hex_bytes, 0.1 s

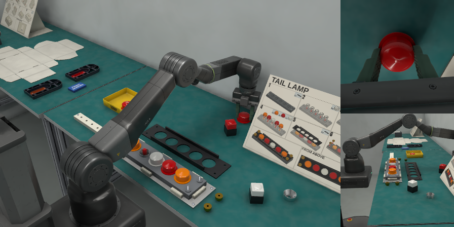R 303 874 1283, 0 100 0, 92 0 -40, 47. Base. Camera 902, -1 55 83, 100 2 0

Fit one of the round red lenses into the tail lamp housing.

7977A97238017F97539E6800800800
